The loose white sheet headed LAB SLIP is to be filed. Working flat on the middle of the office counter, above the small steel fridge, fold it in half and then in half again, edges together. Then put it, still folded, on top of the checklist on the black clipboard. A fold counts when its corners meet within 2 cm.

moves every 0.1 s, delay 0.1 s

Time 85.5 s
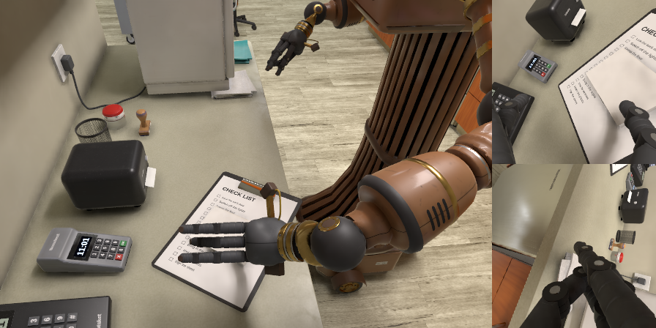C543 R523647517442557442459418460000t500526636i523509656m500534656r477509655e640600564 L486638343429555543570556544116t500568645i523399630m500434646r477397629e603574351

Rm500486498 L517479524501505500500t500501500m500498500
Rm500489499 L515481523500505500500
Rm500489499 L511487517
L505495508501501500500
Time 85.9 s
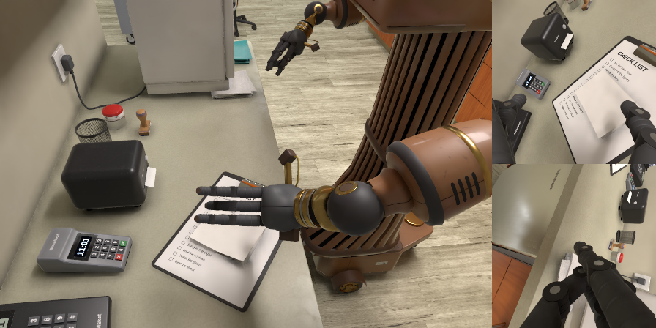C543 R523647517442557442459418460000t500526636i523509656m500533656r477509655e640600564 L494628354432555548573556539120t500570645i523399630m500432647r477397629e606554343

hold
hold
hold
Rm500488499
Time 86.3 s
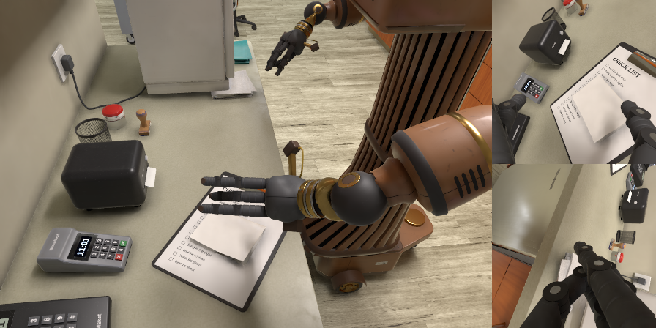C543 R523647517442557442459418460000t500526636i523509656m500534656r477509655e640600564 L494628355432555549573556539120t500570645i523399630m500432646r477397629e606553343

hold
hold
hold
hold
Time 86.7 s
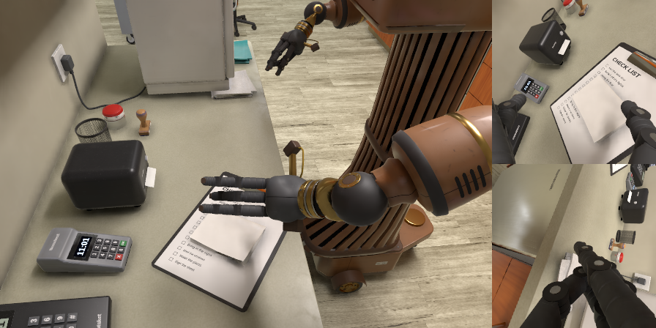C543 R523647517442557442459418460000t500526636i523509656m500533656r477509655e640600564 L494628355432555549573556539120t500570645i523399630m500432646r477397629e606553343

hold
Rt500506494m500488500
hold
Rm500488500
Rm500488499
hold
Rt500506495m500486498
Rm500489499 L500500500
Rm500489499
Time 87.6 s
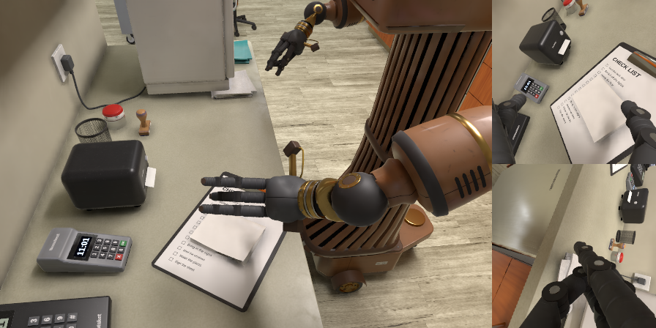C543 R523647517442557442459418460000t500525636i523509656m500533656r477509655e640600564 L494628355432555549573556539120t500570645i523399630m500432646r477397629e606554343

Rt500507494m500489499
Rt500505496
hold
Rt500506495
hold
hold
hold
hold
hold
hold
hold
Rt500506496
hold
Rt500506495
hold
hold
Rm500488500
hold
Rm500488499
hold
hold
Rm500488499
hold
hold
hold
hold
Rt500505496
hold
Rm500488498
Rm500488499
hold
Rt500505495
hold
Rm500488500
Rt500505495
hold
hold
hold
Rm500488499
Rt500506495
hold
hold
hold
Rt500506495
hold
Rt500506496m500488498
hold
Rt500506495m500488499
hold
hold
Rt500505495
Rm500487500
hold
hold
Rm500488499
hold
hold
Rt500506495m500488499
hold
hold
hold
Rt500506496
Rm500488498
hold
Rm500488499
Rt500505495
hold
Rm500487500
hold
Rt500505495
hold
hold
hold
Rm500488499
hold
Rt500506495
hold
Rt500506496
Rm500488498
hold
Rt500505495m500488499
hold
Rm500487500
Rt500505495
hold
hold
Rm500488499
hold
hold
Rm500488499
hold
hold
Rt500505496
hold
hold
hold
Rt500506495
hold
hold
Rt500505494m500488500
hold
hold
Rt500506495
hold
hold
hold
Rt500506495m500488499
hold
Rm500488498
hold
hold
hold
hold
Rm500488500
Rt500506495
Rm500488500
hold
Rm500488499
Rt500506495
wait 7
Rt500506496m500488498
hold
Rt500506495m500488499
Rt500505495
hold
Rm500487500
hold
hold
Rm500488499
done
